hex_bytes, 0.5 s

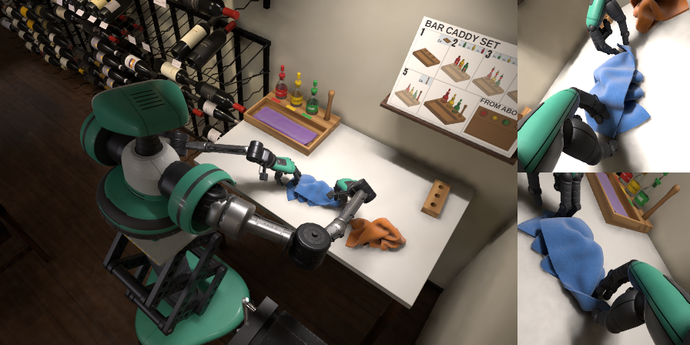R 298 1132 809, -1 100 1, -14 -1 99, 20, tips 15 30 125, 24 64 126, 6 65 125, -10 40 66, -22 39 60. L 105 1140 900, 12 99 2, -99 12 -10, 33, tips 15 -23 125, 23 -71 125, 6 -71 125, -10 -40 66, -22 -40 59. Base. Camera 1169, -1 77 64, 100 1 0

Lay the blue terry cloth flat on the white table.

812808815800800800FC480285A8018017948028007A48028008008008008008007FA80A82A800800800A6B800800800800800800800800800800800800800800800800800800
